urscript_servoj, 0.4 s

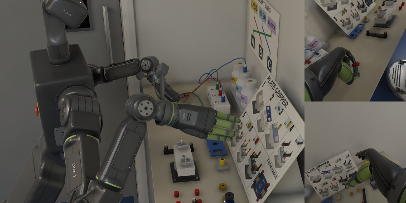R joints -21 61 68 139 -109 79 -89, 370 -392 345, 67 51 -54, 63 -77 5, 96, tips 15 -12 123, 21 106 124, 4 106 125, -13 107 122, -28 104 102. L joints 22 48 -24 114 74 -73 -6, 409 184 38, -17 -16 -97, -70 71 1, 2, tips 18 -34 106, 19 -58 107, 6 -44 63, -10 -42 56, -22 -41 51. Torso joints 443. Base. Camera -58 -1398 967, 22 86 -46, 96 -28 -6
servoj([-0.3731, 1.0679, 1.1874, 2.4265, -1.9018, 1.3795, -1.5608]) # right
rq_move(0) # right
set_thumb([0.015, -0.012, 0.123]) # right
set_index([0.021, 0.106, 0.124]) # right
set_middle([0.004, 0.106, 0.125]) # right
set_ring([-0.013, 0.107, 0.122]) # right
set_little([-0.028, 0.104, 0.102]) # right
servoj([0.3900, 0.8457, -0.4260, 1.9823, 1.2833, -1.2714, -0.0965]) # left
rq_move(250) # left
set_thumb([0.018, -0.034, 0.106]) # left
set_index([0.019, -0.058, 0.107]) # left
set_middle([0.006, -0.044, 0.063]) # left
set_ring([-0.010, -0.042, 0.056]) # left
set_little([-0.022, -0.041, 0.051]) # left
set_torso([0.443])
set_base([0.000, 0.000, 0.0000])

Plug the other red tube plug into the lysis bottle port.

servoj([0.6170, 0.8489, -0.4419, 2.0131, 1.1596, -1.3624, -0.0765]) # left
rq_move(255) # left
set_thumb([0.019, -0.038, 0.104]) # left
set_index([0.020, -0.054, 0.105]) # left
set_middle([0.006, -0.046, 0.063]) # left
set_little([-0.022, -0.042, 0.051]) # left
set_base([0.000, 0.000, 0.0001])
